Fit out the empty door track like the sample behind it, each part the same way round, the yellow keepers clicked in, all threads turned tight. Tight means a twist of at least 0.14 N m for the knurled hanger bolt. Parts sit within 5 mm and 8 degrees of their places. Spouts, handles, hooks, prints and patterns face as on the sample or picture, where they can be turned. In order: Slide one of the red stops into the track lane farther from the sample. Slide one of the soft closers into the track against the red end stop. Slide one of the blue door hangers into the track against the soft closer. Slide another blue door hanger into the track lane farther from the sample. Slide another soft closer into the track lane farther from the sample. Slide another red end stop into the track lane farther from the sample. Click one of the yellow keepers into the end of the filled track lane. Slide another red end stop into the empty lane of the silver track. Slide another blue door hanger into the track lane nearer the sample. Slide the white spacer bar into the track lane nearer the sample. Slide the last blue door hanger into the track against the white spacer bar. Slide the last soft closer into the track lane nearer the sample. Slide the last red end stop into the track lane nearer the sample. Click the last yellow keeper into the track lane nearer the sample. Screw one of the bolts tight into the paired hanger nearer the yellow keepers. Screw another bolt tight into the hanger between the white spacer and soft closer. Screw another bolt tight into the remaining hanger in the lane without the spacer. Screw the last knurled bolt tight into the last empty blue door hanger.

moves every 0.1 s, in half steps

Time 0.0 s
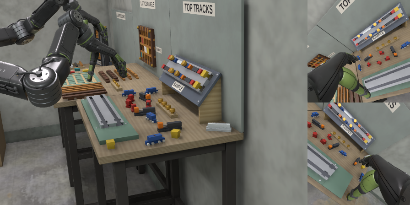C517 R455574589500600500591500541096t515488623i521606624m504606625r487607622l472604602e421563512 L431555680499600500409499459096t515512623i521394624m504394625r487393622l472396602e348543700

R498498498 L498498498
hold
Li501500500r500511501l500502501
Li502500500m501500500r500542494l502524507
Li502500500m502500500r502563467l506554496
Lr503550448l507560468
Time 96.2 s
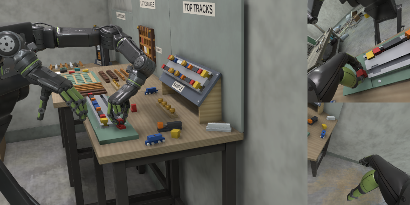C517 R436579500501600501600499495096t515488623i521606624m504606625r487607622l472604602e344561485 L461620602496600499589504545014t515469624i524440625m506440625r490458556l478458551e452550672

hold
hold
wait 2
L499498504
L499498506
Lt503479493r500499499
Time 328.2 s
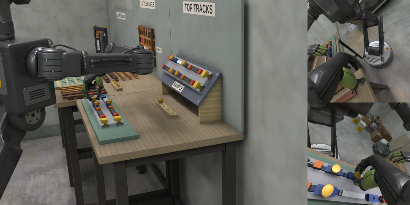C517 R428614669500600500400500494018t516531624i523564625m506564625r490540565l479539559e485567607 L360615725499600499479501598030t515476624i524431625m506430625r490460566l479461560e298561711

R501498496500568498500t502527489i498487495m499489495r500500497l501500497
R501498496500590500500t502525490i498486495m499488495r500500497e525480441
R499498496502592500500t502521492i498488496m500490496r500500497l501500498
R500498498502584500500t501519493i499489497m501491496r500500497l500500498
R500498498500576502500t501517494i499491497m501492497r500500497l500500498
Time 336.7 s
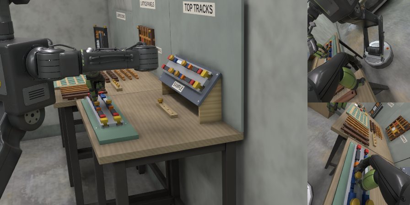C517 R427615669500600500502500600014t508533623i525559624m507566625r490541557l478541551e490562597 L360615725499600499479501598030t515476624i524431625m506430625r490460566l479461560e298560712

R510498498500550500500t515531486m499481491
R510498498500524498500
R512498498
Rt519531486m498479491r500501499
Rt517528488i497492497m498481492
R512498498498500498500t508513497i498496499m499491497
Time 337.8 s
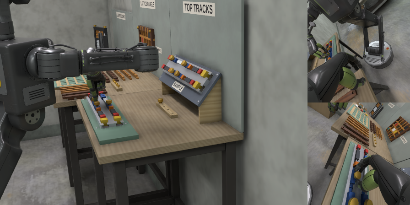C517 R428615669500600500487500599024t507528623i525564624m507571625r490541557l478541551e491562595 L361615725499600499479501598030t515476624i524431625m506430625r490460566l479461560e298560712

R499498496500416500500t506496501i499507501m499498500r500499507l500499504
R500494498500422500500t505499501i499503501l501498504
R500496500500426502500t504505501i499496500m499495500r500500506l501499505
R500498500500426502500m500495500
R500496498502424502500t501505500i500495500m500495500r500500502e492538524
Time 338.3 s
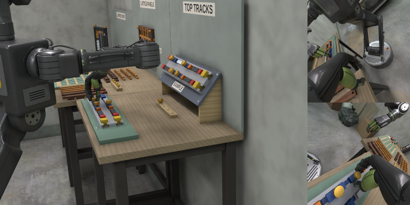C517 R428615669501600499423501564024t515528625i524566625m506566625r490540565l479539559e491559594 L360615725499600499479501598030t515476624i524431625m506430625r490460566l479461560e298560712

R498498498502428502500t500505500i500496500m500495500 Le504502501
R500500498500436502500t500500499i500496500m500498500
R498500498500472500500t501510497i499496499m500496498r500500499
R498498498500516500500t502523492i498491497m500491496r500500497l500500498
R502498498500544500500t503535485i498486494m499486493
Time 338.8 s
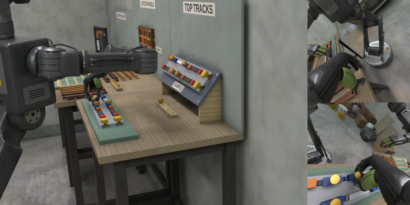C517 R428615669500600500406500534018t516530624i523563625m506563625r490540565l479539559e489565598 L360615725499600499479501598030t515476624i524431625m506430625r490460566l479461560e298560711

R502498498502558500500m499485493r500500497l501500497
R502498500502562498500i498485494m499483492r500500497
R502498500500562500500t508532486i497487495l501501497e507474481
R504496501500564500500m500482492r500500497
R504496501500564500500t513532486l500500498
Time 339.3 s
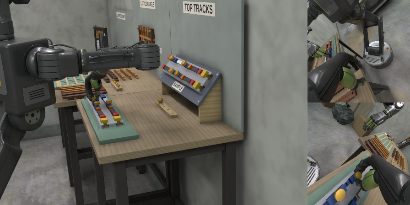C517 R428615669500600500439500579014t507533623i524559624m507565625r490540560l479540555e491560592 L360615725499600499479501598030t515476624i524431625m506430625r490460566l479461560e298561711

R506496501502558500500t516532486i497489496m499481491r500501497l500500498
R508496501502550498500t517531487i498491497l500500498
R510496500500534498500t519529488i498493498m497481492r500501498l500501498
Rt520527489i498494498m497482492r500501498
Rt521525490i497495498m497483492l500501499
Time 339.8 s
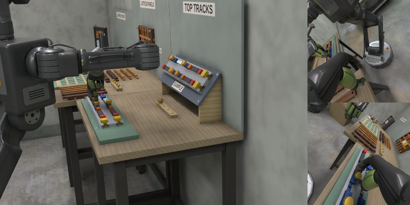C517 R428615669500600500470500595013t505533623i525558624m507565626r490541557l479540552e491560593 L360615725499600499479501598030t515476624i524431625m506430625r490460566l479461560e298561712

Rt522524491r499501499l500501499
R509498503t516520493i498496498m499486494
R511498502500500498500t498508498i500498500m501493498r500501500
R512498500500496498500t485490503i501502501m501501501r501500500l500499501
R512494498500492498500t485487503i501504501m501504501
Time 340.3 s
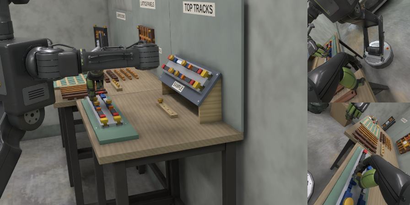C517 R427615669499600500468500595006t524541622i524557624m506565626r490542556l478541551e491560593 L360615725499600499479501598030t515476624i524431625m506430625r490460566l479461560e298561712

R510492498500490498500t485487502i501506500m500506500r500499500
R506494499t486487499i501510500m500508499r500498503l500500502
Rt495490499i500510500m500504499r500498506l501499505
Rt503495501i499508501m500500499
Rt506500501i499502501m500498500l500500502
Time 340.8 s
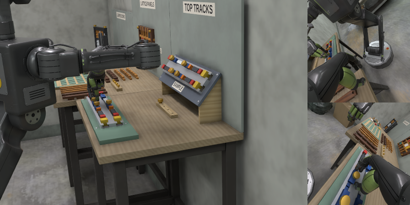C517 R428614669500600500464500593036t509521623i525571625m506572625r491540562l479539556e491559592 L361615725499600499479501598030t515476624i524431625m506430625r490460566l479461560e298561712

Rm500498500r499500502l500500502
Rt503502500r499500502
R502494498
R502484498500504500500r500500502l500500502
R502480498500514500500t501499500r500500502
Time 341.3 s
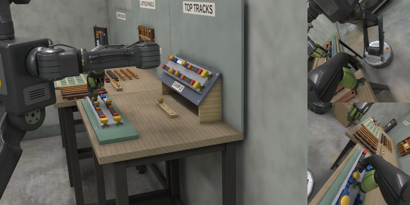C517 R428612669500600500465500594032t515523624i524570625m506570625r490540564l478539558e491559592 L360615725499600499479501598030t515476624i524431625m506430625r490460566l479461560e298561711

R504484497500526500500
R508490497500534500500l501500501
R514496500500538500500
R518498501500538500500
R526498500500538500500
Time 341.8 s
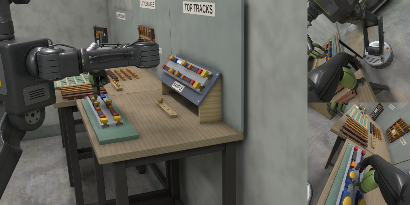C517 R431610669500600500492500600033t515522624i524570625m506570625r490540566l479539560e491559594 L360615725499600499479501598030t515476624i524431625m506430625r490460566l479461560e298561711

R533498501502538500500e500496502
R539498502502538498500
R543498501500538498500
R543500501500538500500
R545498503500538500500
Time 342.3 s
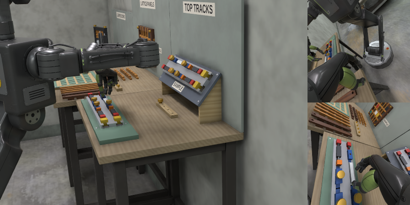C517 R442610671500600500532500595033t515522624i524570625m506570625r490540566l479539560e491559594 L360615725499600499479501598030t515476624i524431625m506430625r490460566l479461560e298561711

R545498503500536500500
R545498503500538500500
R545498501500538500500
R545498501500538498500e499494508
R545498503500538498500e497492509
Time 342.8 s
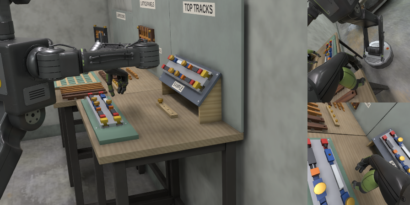C517 R454610672500600500564500577033t515522624i524570625m506570625r490540566l479539560e491559595 L360615725499600499479501598030t515476624i524431625m506430625r490460566l479461560e298561711

R545498503500538500500
R545498503500536500500
R545498503500536500500
R545498501500538500500
R545500501500538498500
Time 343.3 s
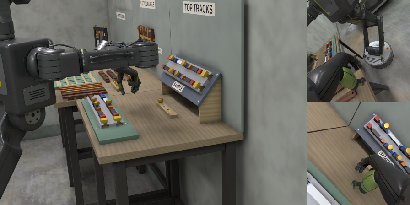C517 R466610673500600500585500553033t515522624i524570625m506570625r490540566l479539560e490559597 L360615725499600499479501598030t515476624i524431625m506430625r490460566l479461560e298561711

R545498503500538498500
R545498503500538500500e495494517
R545498503500538500500e494494515
R545496503500538500500
R545498501500538500500
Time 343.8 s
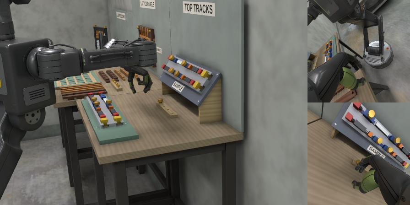C517 R478610675500600500598500518033t515522624i524570625m506570625r490540566l479539560e488559602 L360615725499600499479501598030t515476624i524431625m506430625r490460566l479461560e298561711

R545500501500538498500
R545498503502536498500
R545498503502536500500e491494522
R543498501500538500500e490484526
R539496502500538500500e486480529 Le502494502
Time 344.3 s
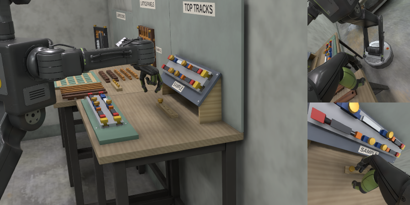C517 R492610676500600500598500479033t515522624i524570625m506570625r490540566l479539560e486558607 L360615725499600499479501598030t515476624i524431625m506430625r490460566l479461560e298561711

R535498502500538500500e484478529 Le502494502
R531500501500538500500e482482529
R522496500500538498500e480484529
R516504497500538498500e478482530
R512516498500536500500e478494530
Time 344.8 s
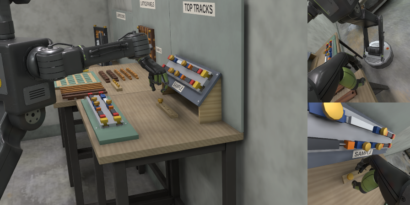C517 R499611677500600500583500445033t515522624i524570625m506570625r490540566l479539560e481552615 L360615725499600499479501598030t515476624i524431625m506430625r490460566l479461560e298560711

R508524499502532500500e482512527
R502522498500520500500
R501512496500508500500
hold
hold
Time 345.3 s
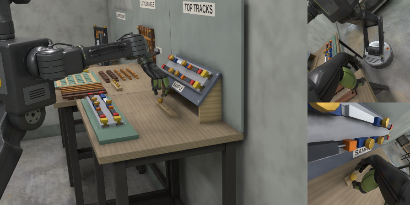C517 R500616677500600500573500432033t515522624i524570625m506570625r490540566l479539560e479555619 L360615725499600499479501598030t515476624i524431625m506430625r490460566l479461560e298560711

R500498498500500500500
hold
hold
R499520496
R499536496
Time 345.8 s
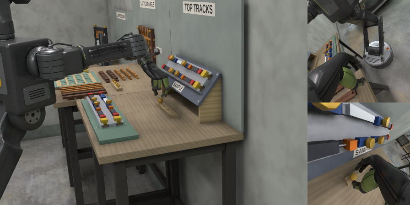C517 R500617677500600500573500432033t515522624i524570625m506570625r490540566l479539560e479556619 L360615725499600499479501598030t515476624i524431625m506430625r490460566l479461560e298560711

R500532498
R500518498
hold
hold
Rt500504500i500495500m500495500
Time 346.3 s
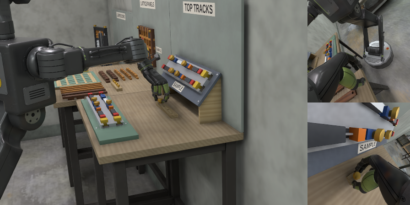C517 R500622677500600500573500432033t515522624i524570625m506570625r490540566l479539560e478559620 L360615725499600499479501598030t515476624i524431625m506430625r490460566l479461560e298560711

hold
Rt500504500i500495500m500495500
Rt500504500i500496500m500496500
Rm500497500
Rt500504500
Rt500508498i499495498m500496498l500500499
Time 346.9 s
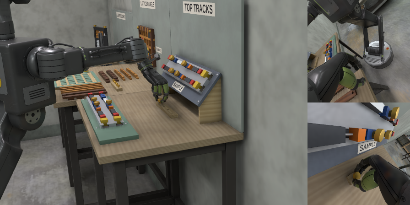C517 R500622677500600500573500432020t516528624i524563626m506563625r490540566l479539560e478559620 L360615725499600499479501598030t515476624i524431625m506430625r490460566l479461560e298560711

Rt502526490i498486495m499487494r500501498l500500498
Rt505539481i496479492m499480490r500500497l501500497
R500494498t505536482i497481492m499482491r500500497
R500490498t504534484r500500497l501500497
R499482496t503530487i497482493m499484493r500500497
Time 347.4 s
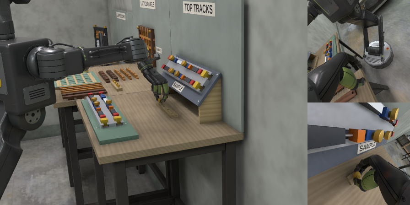C517 R500622677500600500573500432015t516532623i525562625m506562625r490540562l479539556e478558620 L360615725499600499479501598030t515476624i524431625m506430625r490460566l479461560e298560711

R499474496t502524491i496486496m499487495r500500497l500500498
R500464498500496500500t502518494i497490497m499490496r500500497l500500498
R500458498500492500500t501512496i498492497m500492497l500501498
R494460499500480500500t501508498i499494498m501495498r500501497l500501498
R484464501500468500500t501506499i499495499m501496499l500501498e509468482
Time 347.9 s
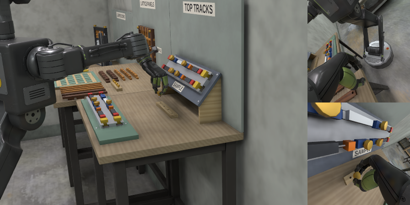C517 R499613678500600500578500438017t515530624i524562625m506562625r490540558l479540553e480553617 L360615725499600499479501598030t515476624i524431625m506430625r490460566l479461560e298560711

R472478502500462500500t501508498i499495499m500495498
R462492506500462500500t501514496i499493498m499493498r500501499l500501499
R451498512500462500500t501513496m499494498
R445498513500462500500i499494498r500502499
R441498513500462502500t501511497m500495498
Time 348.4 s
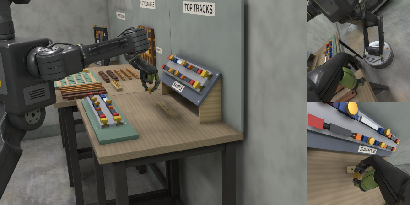C517 R488610680500600499595499470017t515530624i524562625m506562625r490542556l478541551e481549614 L360615725499600499479501598030t515476624i524431625m506430625r490460566l479461560e298560711

R441498513500462502500
R441498512500462500500
R441498513502462500500r499501500e495488505
R439498514502462502500
R441498513500462502500
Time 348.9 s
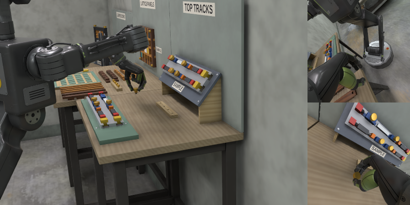C517 R471610685500600500600500506017t515530624i524562625m506562625r490543556l478541551e480547615 L360615725499600499479501598030t515476624i524431625m506430625r490460566l479461560e298560711

R441498513500462500500
R441498512500462500500
R441498512500462502500
R441496513500462502500
R441498513500462500500e488490514
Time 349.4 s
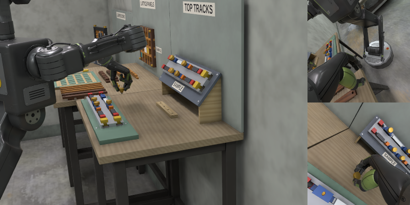C517 R457610689500600500592500539017t515530624i524562625m506562625r490543556l478541551e478547618 L360615725499600499479501598030t515476624i524431625m506430625r490460566l479461560e298560712

R441498513500462500500e486492516
R441496513500462500500
R443498511502462502500
R449498510502462502500
R457498509500462500500
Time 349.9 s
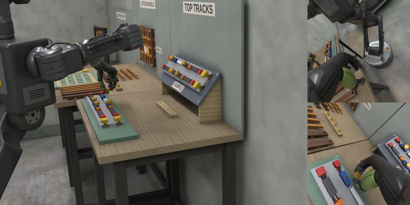C517 R439610693500600500569500572017t515530624i524562625m506562625r490543556l478541551e476546621 L360615725499600499479501598030t515476624i524431625m506430625r490460566l479461560e298560712

R468502505500462500500
R480506503500464502500e505502493
R492506499500476502500
R498502498502488500500
R500500498502494500500
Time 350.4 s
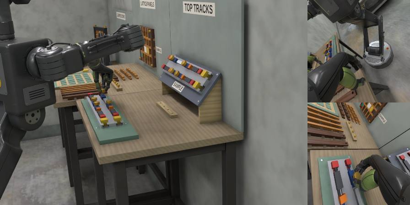C517 R434612695500600500548500588017t515530624i524562625m506562625r490543556l478541551e477547620 L360615725499600499479501598030t515476624i524431625m506430625r490460566l479461560e298560712

hold
hold
R500502498
R500504498
R501506496
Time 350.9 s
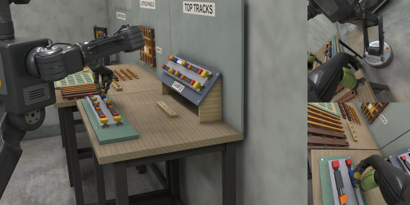C517 R434612695500600500547500588017t515530624i524562625m506562625r490543556l478541551e477547620 L360615725499600499479501598030t515476624i524431625m506430625r490460566l479461560e298560712

R501506496
hold
R500502498500504500500
R502502498498528500500
R502502498498556500500t501512497
